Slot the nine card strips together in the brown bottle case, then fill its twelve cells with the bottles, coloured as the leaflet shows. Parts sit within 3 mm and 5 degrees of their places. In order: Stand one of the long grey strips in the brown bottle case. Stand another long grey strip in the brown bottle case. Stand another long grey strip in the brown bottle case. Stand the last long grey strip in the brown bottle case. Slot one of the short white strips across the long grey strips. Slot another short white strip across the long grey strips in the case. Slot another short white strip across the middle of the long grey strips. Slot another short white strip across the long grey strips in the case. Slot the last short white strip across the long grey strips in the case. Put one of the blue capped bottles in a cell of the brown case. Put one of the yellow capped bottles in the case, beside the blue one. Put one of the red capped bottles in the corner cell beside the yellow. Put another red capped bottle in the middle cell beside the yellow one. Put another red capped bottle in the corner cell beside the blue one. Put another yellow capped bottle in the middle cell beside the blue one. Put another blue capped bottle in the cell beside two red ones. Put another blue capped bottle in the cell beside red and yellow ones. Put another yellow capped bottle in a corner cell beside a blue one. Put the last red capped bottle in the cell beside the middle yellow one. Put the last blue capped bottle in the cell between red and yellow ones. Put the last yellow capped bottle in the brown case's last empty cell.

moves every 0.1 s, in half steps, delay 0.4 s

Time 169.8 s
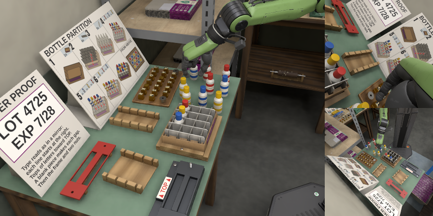C538 R520637471495598521401497488015t515525624i515568626m506543574r490540566e615584488

R537512597512500499500
R532510587510502499500
R527508570
R519504545504502500500
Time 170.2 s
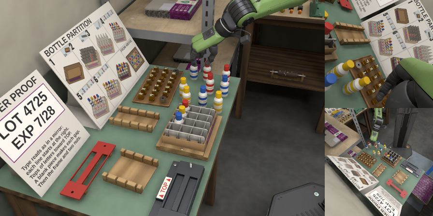C538 R529640492495595531401499489015t515525624i515568626m506543574r490540566e621577503

R508502523
hold
hold
hold
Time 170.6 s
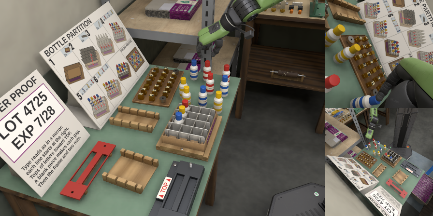C538 R535642509496593537400500490015t515525624i515568626m506543574r490540566e625568515

R500514498500496500500
R500528500500494500500
R500536500500492500500
R500534498500492500500
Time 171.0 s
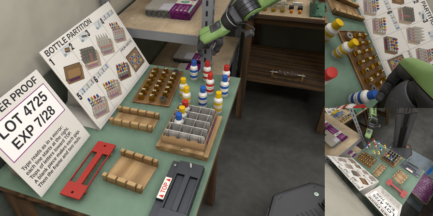C538 R535642511496593537400500490015t515525624i515568626m506543574r490540566e625567517

R500526498500494500500
R500518500500496500500
R502510500
hold
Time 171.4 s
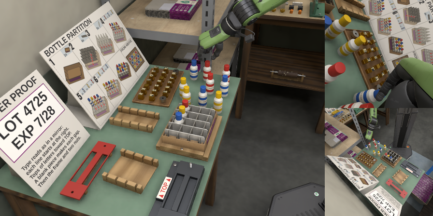C538 R535647510495593537401500486015t515525624i515568626m506543574r490540566e626569514

R500500500
Rt500505500i500495500
Ri500494500
Rt500505500i500494500
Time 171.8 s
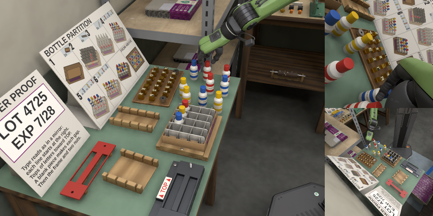C538 R535651510494593537401500484015t515525624i515568626m506543574r490540566e625571512

Rt500504500i500493500
Rt500504500i501493500
Rt500501500i500496499
Rt501506498i501493497m500500499r500500499
Rt502510497i502490496m500500497r500500497
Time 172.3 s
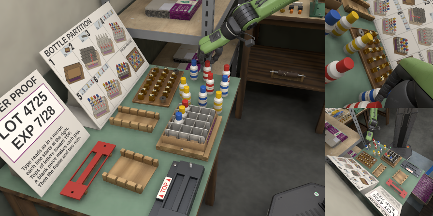C538 R535651510494593537401500484008t515530624i515562626m506543574r490540566e625571512

Rt502513496i502489496
Ri502489496m500500497r500500497
Rm500500497r500500497
Rt501512497m500500497
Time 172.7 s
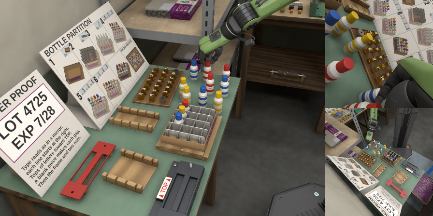C538 R535651510494593537401500484007t515530625i516560626m506543574r490540566e625571512

Rm500500497r500500497
R500496500
R500478498500504500500m500500497r500501497
R500454498500510500500
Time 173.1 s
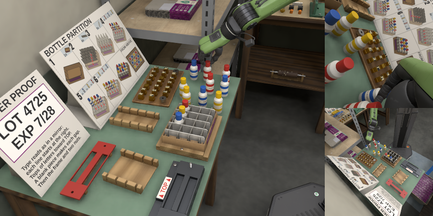C538 R535651510494593537401500484005t515531624i516560625m506543570r490540562e625571512

R498432496500516500500
R497420490502518500500m500500497r500501498
R490420469502514500500
R484430445
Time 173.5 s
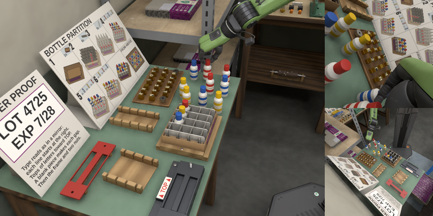C538 R535648510495593537401500485006t515531624i516560625m507544566r490541559e626570513

R478448416500494500500m500501499r499501499
R475466398500480500500
R472480390498472500500
R470488388500468500500
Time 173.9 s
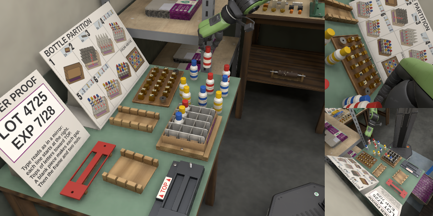C538 R534633506498592538400500496006t515531624i516560625m507544563r490542556e624565519

R470492386500466500500
R472494386500468502500
R472494386498468502500
R472494386498470502500
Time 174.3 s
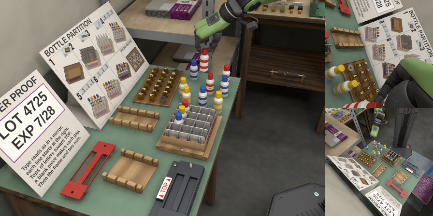C538 R529626486493593537402500482006t515531624i516560625m507545563r489543556e622573509

R472496386498470502500
R474502390500470500500
R477516404500474500500
R482530422500480500500
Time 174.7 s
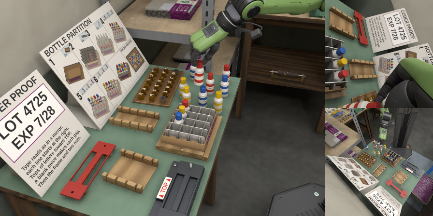C538 R523624463484593534408499460006t515531624i516560625m507545563r489543556e619583490

R490540451498486500500
R496540474
R501526490
R500510496
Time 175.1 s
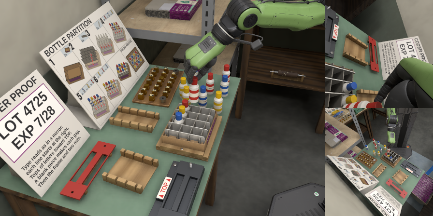C538 R517626442478593530418499443006t515531624i516560625m507545563r489543556e615588470

hold
hold
R500500500502498500500
R500502500504496498500
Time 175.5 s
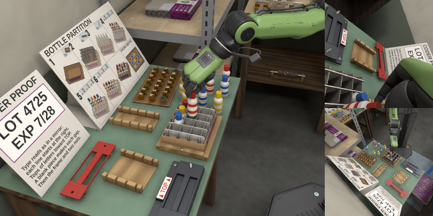C538 R516633437476593529420498439006t515531624i516560625m507545563r489543556e614588464

R500506500
R500510498502498498500
R500514498502498500500
R500516500
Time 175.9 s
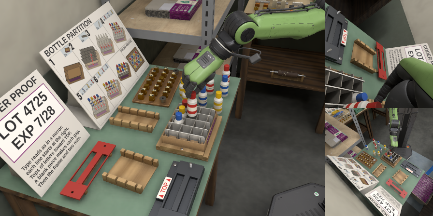C538 R516633437476593529421499439006t515531624i516560625m507545563r489543556e614588464

R500522500
R500532500500500500500
R500542498
R500548500500498500500
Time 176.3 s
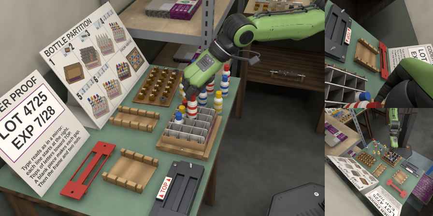C538 R516635437476592530422501437006t515531624i516560625m507545563r489543556e613588464

R500542500
R500532498
R502518498
hold
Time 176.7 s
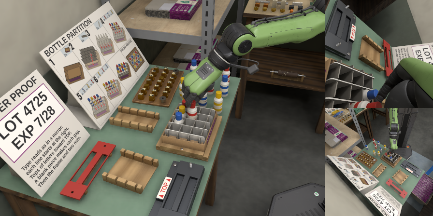C538 R516642437476592530422501437006t515531624i516560625m507545563r489543556e613588463

hold
R500500500
Rt500509498i501491498
Rt500503499i500497499
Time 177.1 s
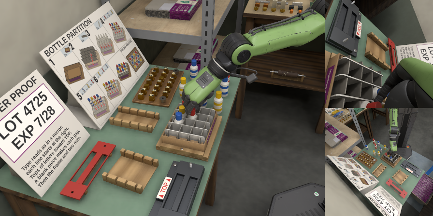C538 R516648437476592530423501436006t515531624i516560625m507545563r489543556e612588462

Rt500499500i500501500
Rt500498500i500502500
Rt500497500i500503500
Rt500497500
Rt500498500i500503500m500500501r500500501
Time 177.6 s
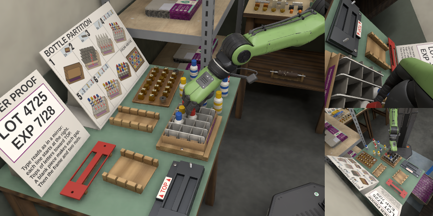C538 R516648437476592530423501436006t515531624i516560626m507545563r489543556e612588462

Rt501500500m500500504r500499505
Rt500501500m500499504
Rm500499508r501499505
Rm500500505r501499505
Rm499500504r500499505
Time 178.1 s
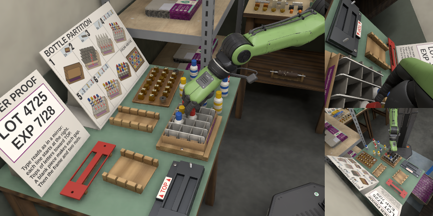C538 R516648437476592530423501436012t515527624i516564626m507545563r489543556e612588462

Rm499500502r500499504
R500496500m500500502
R502478504500502500500m500500502
R505456512498506502500m500500502
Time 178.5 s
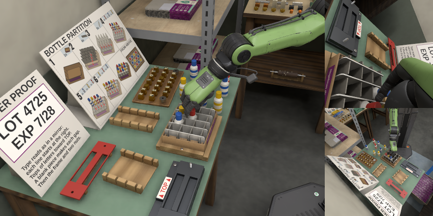C538 R516648437476592530423501436011t515528624i516566626m507543570r490541562e612588462

R510450525494512502500m500500502
R515456539492518501500t500497500i500503500
R518470553490526499500i499503500
R520480562486530497500
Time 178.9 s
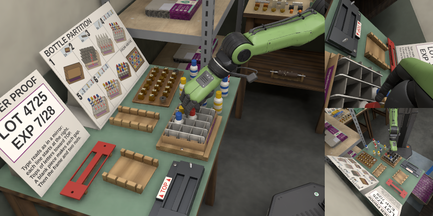C538 R516647437476592530423500437011t515528624i516566626m506543572r490540566e613588463

R519492564486532495500
R521498564486534495500
R520502562486534495500
R520504560486534495500
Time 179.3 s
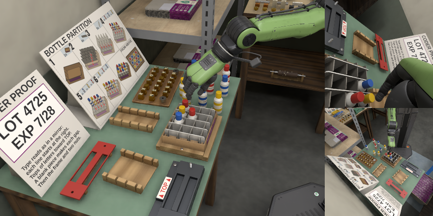C538 R519638445479594528415497447014t515526624i516568626m506543574r490540566e617588470

R520508558486534495500
R518508557486536495500
R518506557488536495500
R518506557488534495500
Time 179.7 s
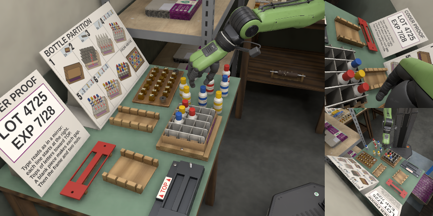C538 R523637457488597522405495469016t515525624i515568626m506543574r490540566e620586481

R520508558488534497500
R522508560488536499500
R522508562490534499500
R522508560492532499500
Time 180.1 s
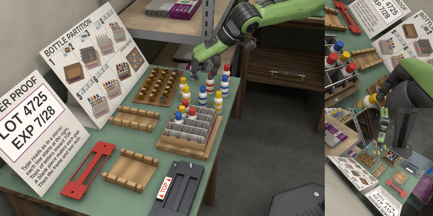C538 R528639468496599514400497494016t515525624i515568626m506543574r490540566e622583491

R520508556494528500500
R519506547496522500500
R510502529498512500500
hold
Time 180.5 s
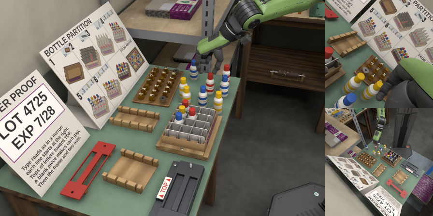C538 R532640480500600506402499518016t515525624i515568626m506543574r490540566e624579500

hold
hold
R500514500500496498500
R500530500500492498500
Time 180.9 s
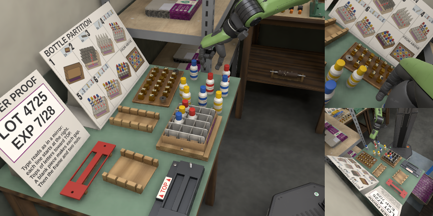C538 R536642489501600503406500534016t515525624i515568626m506543574r490540566e626575506

R500536500500492500500
R500532500500492500500
R500526498500494500500
R500520498500496500500
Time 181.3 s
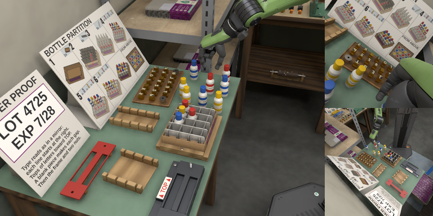C538 R536643489501600503406500533016t515525624i515568626m506543574r490540566e626576506

R500510500
hold
hold
Rt500505500i500494500
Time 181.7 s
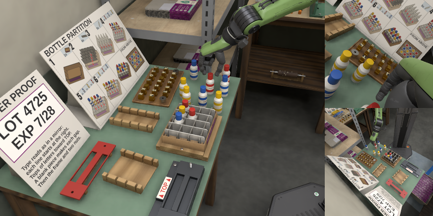C538 R536650489501600503404500528016t515525624i515568626m506543574r490540566e626577503

Rt500506500i500493500
Ri501493500
Rt500505500i501493500
Rt500504500
Rt500503499i500495498
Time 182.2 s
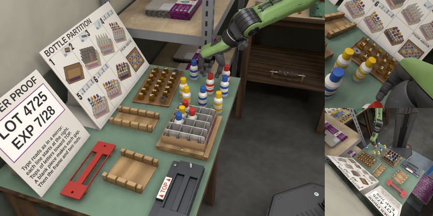C538 R536651489501600503404500527015t515526624i515568626m506543574r490540566e626578502

Rt500507498i501491497m500500498r500500498
Rt501512496i502487495m500500497r500500497
Ri502489496
Rt501513496i502488496m500500497r500500497
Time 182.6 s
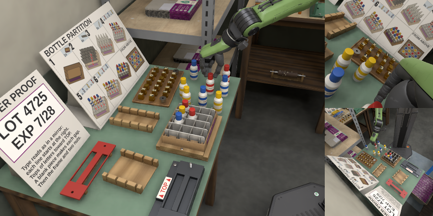C538 R536651489501600503404500527007t515530625i516561627m506543574r490540566e626578502

Rm500500497r500500497
Rm500500497
Rm500500497r500500497
R500496500
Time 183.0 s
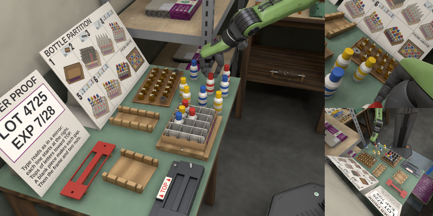C538 R536651489501600503404500527006t515531624i516559626m506544572r490540563e626578502

R500478500500504500500t502512497m500500497r500501497
R500456500500508500500
R498432496500514500500m500500497r500501498
R495418486502516500500
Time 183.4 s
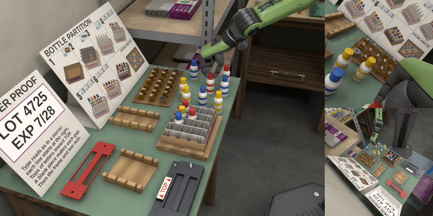C538 R536651489501600503404500527005t515531624i516560626m507544569r490540560e626578502

R481418462502508500500m500500497r500501499
R468430440500496500500
R458448419500484500500
R451462406500476500500
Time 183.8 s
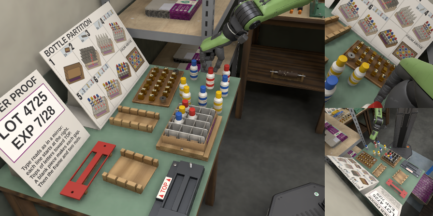C538 R535643489501600503405500533006t515531624i516560626m507544566r490541557e626576505

R449472400500470500500
R447476398500466502500
R449478398500466502500
R447478396500468502500
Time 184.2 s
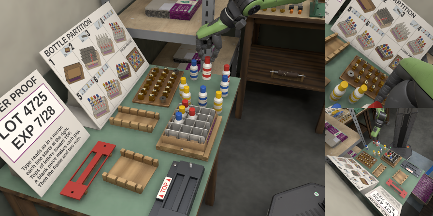C538 R530628479501600504405499532006t515531624i516560626m507544563r490542556e621578501

R447482396500468500500
R447486398500468500500
R451498402500470502500
R456514411498474502500
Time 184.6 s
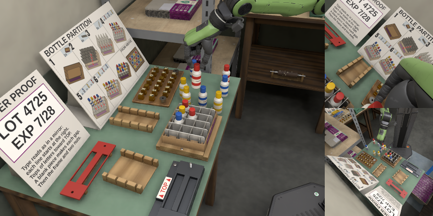C538 R519623458499600504400499509006t515531624i516560626m507544563r490542556e612585483

R465534427498478502500
R474550446500484500500
R484554469500490500500
R493546485
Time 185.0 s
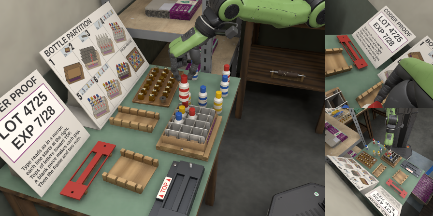C538 R509620438498600504401499487006t515531624i516560626m507544563r490542556e601585465

R498526496
hold
hold
hold
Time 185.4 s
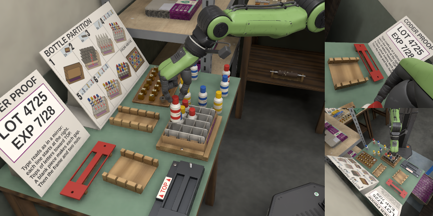C538 R503629426498600504403499475006t515531624i516560626m507544563r490542556e596584456

R500502500502498498500
R500504500
R500510500502498498500
R500516500
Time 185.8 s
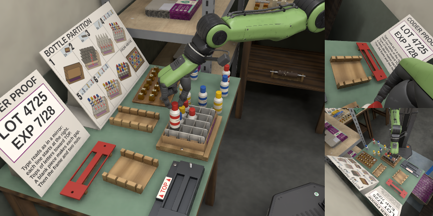C538 R502633425498600503403499475006t515531624i516560626m507544563r490542556e596584455

R500522500
R500528500
R500542500
R500552500500498500500
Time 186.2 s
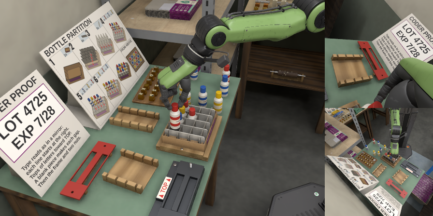C538 R502634425499600504404500473006t515531624i516560626m507544563r490542556e595583455

R500550500
R500538500
R500522500
hold
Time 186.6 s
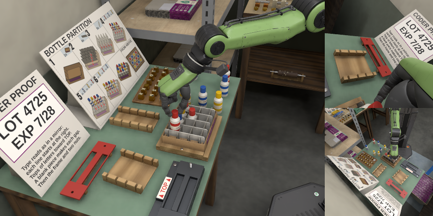C538 R502641425499600504404500473006t515531624i516560626m507544563r490542556e595583454

hold
hold
Rt501506498i501494498m500501500
Rt500499500i500499500m500499500
